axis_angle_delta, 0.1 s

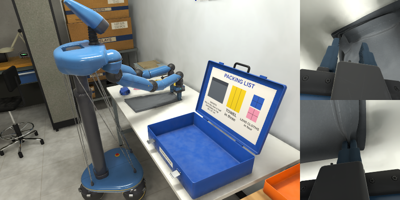R 695 -65 19, -1 1 -100, 100 1 -1, 3. L 703 73 52, -3 -7 -100, -60 -79 8, 42. Base. Camera -266 -1517 850, 37 82 -43, 89 -45 -7

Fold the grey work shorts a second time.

right position: -0.1 -0.1 -0.3; rotation: -0.64 0.77 0.02 0.2; gripper: 0.5
left position: 0.0 0.3 0.1; rotation: -0.06 0.06 1.00 9.0; gripper: 4.5
base: 0.0 0.0 0.0
